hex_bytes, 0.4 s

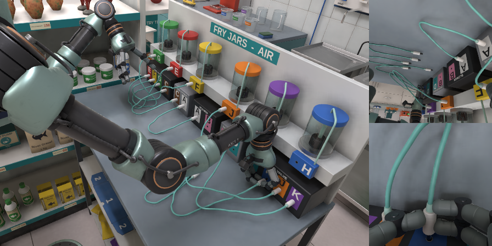R 278 628 564, 19 98 -11, -63 20 75, 6, tips 0 -13 129, 12 10 130, -12 10 130. L -131 447 907, 55 75 -37, 56 0 83, 126, tips 0 75 146, 12 -74 146, -12 -74 147. Base. Camera 1516, 4 59 81, 100 -7 0

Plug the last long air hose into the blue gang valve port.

7667EE7FF7FA811800FFF8008008008008008008008008008027FA7FA800800800005800800800800800800800800800800800800
